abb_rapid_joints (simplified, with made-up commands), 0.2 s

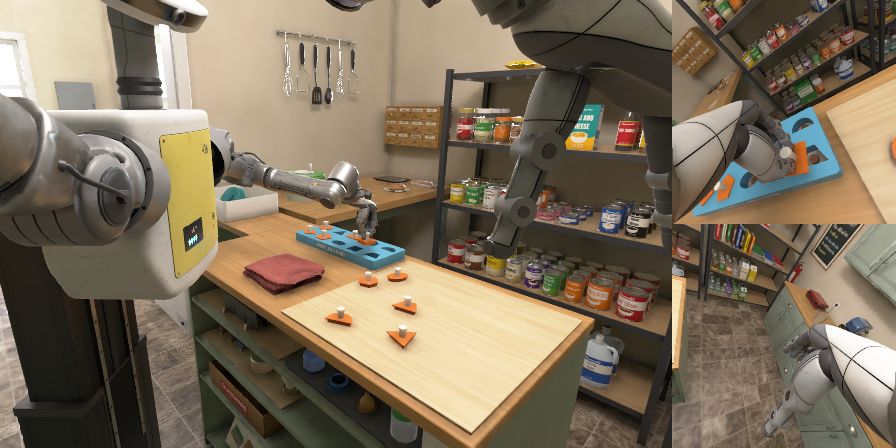R joints 1 124 14 123 101 -54 45, 532 -415 436, 0 0 -100, 100 0 0, 104, tips 9 -10 133, 25 112 135, 7 113 135, -11 113 131. L joints -14 75 -4 124 30 -81 89, 457 598 109, 2 2 -100, -58 -81 -2, 8, tips 16 -36 134, 26 -61 135, 7 -58 135, -11 -46 60. Torso joints 810. Base. Camera 370 -659 515, -1 96 -28, 100 1 0
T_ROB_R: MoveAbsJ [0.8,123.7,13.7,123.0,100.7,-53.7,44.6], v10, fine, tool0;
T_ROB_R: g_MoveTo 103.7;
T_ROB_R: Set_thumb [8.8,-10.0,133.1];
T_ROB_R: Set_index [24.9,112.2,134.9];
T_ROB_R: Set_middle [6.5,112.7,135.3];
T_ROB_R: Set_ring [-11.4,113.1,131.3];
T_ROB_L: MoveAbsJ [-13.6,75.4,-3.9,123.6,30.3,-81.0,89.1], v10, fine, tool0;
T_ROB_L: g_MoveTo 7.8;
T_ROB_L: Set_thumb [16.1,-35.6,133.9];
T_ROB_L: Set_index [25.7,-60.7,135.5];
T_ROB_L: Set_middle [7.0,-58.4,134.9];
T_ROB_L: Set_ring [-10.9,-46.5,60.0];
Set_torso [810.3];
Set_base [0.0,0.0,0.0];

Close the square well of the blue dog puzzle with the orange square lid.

T_ROB_R: MoveAbsJ [0.7,123.8,13.7,123.0,100.6,-53.6,44.6], v10, fine, tool0;
T_ROB_L: MoveAbsJ [-19.5,75.9,0.5,121.3,30.0,-78.0,89.0], v200, fine, tool0;
T_ROB_L: g_MoveTo 0.0;
T_ROB_L: Set_thumb [17.0,-45.6,130.9];
T_ROB_L: Set_index [24.3,-53.8,132.9];
T_ROB_L: Set_middle [6.6,-55.0,132.9];
T_ROB_L: Set_ring [-10.9,-46.3,60.2];
Set_base [0.2,-0.1,0.0];
